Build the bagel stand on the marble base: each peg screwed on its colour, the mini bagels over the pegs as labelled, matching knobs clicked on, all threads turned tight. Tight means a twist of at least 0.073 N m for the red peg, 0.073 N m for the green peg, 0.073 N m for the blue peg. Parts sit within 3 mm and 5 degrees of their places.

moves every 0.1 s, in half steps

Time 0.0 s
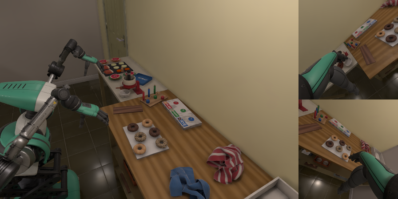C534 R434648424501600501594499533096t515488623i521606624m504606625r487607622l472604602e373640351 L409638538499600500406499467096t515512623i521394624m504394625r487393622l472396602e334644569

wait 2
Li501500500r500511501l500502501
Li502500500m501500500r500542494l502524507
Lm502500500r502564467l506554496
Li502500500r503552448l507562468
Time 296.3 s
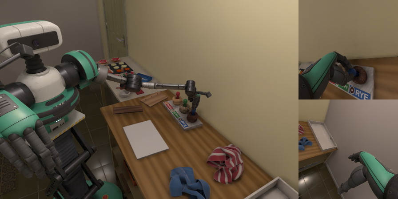C534 R442575317501600500584499446096t515488623i521606624m504606625r487607622l472604602e339550333 L575676494500600500450500414015t515469624i523439625m506438625r490459561l478460555e479633495

hold
Lt500498500
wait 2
L500502500i500501499m500501500
Lt500498499
Li500501500
Lm500502500
Lt500498500
Lt500499500m500501500
L500500500t500500501m500499500
L500490500t500501500i500499500
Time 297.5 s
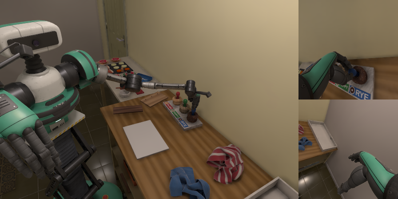C534 R442575317501600500584499446096t515488623i521606624m504606625r487607622l472604602e339550333 L575676494500600500450500414013t515468624i523440625m506439625r490459561l478460555e479633495

L500474500t500502500i500498500m500498500
L501448497t500505500i500495500m500495500r500500501l500500501
L501426491t500511500i500489500m500489500r500500502l500500502
L499416471t500516500i500484500m500485500l501501502
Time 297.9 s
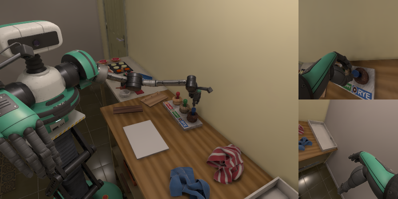C534 R442575317501600500584499446096t515488623i521606624m504606625r487607622l472604602e339550333 L575666493500600500450500414023t515473624i523435625m506434625r490459562l478460556e480631495

L498424442t500519500i500481500m500482500r500500502l501501502
L496444423t500513500r500500502l501500502
L498466425r500500502
L499484446i500497500r500500502
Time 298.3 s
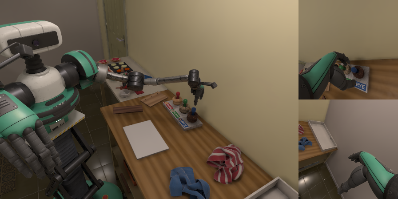C534 R442575317501600500584499446096t515488623i521606624m504606625r487607622l472604602e339550333 L574654480500600500449500414059t515490624i523417625m506416625r490459565l479461559e483627488

L499494473l500500501
hold
L499500503
hold
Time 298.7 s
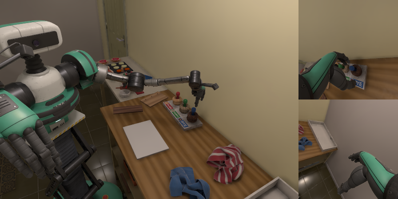C534 R442575317501600500584499446096t515488623i521606624m504606625r487607622l472604602e339550333 L574653476500600500450500414060t515491624i523416625m506416625r490459566l479461560e484627486

hold
hold
hold
hold
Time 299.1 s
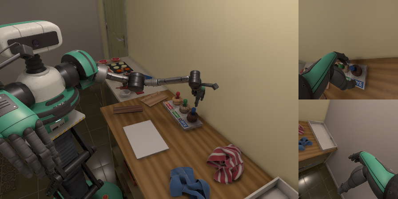C534 R442575317501600500584499446096t515488623i521606624m504606625r487607622l472604602e339550333 L574653476500600500450500414060t515491624i523416625m506416625r490459566l479461560e484627486

hold
hold
hold
hold
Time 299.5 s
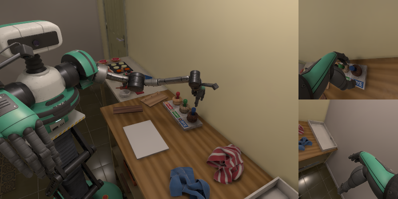C534 R442575317501600500584499446096t515488623i521606624m504606625r487607622l472604602e339550333 L574653476500600500450500414060t515491624i523416625m506416625r490459566l479461560e484627486

hold
hold
hold
hold
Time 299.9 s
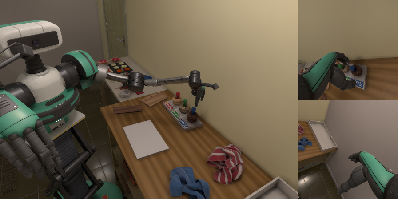C534 R442575317501600500584499446096t515488623i521606624m504606625r487607622l472604602e339550333 L574653476500600500450500414060t515491624i523416625m506416625r490459566l479461560e484627486

done
